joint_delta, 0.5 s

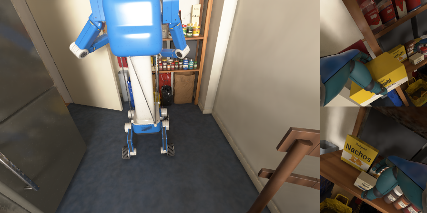R joints 12 27 -37 91 -1 -37 57, 575 -104 633, 23 26 -94, 97 0 24, 74, tips 15 2 124, 21 92 125, 4 92 125. L joints -8 49 -15 139 20 -59 50, 448 198 820, 23 -26 -94, -97 0 -24, 88, tips 15 5 124, 21 -101 125, 3 -96 125. Torso joints 546. Base. Camera -1050 -103 1103, 83 -2 -56, -5 -100 -3

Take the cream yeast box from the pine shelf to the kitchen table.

R534478498412506548496501t500500500i500500500m500500500 L501501501502501498501485t502463500i499521503m501510500 B500500500
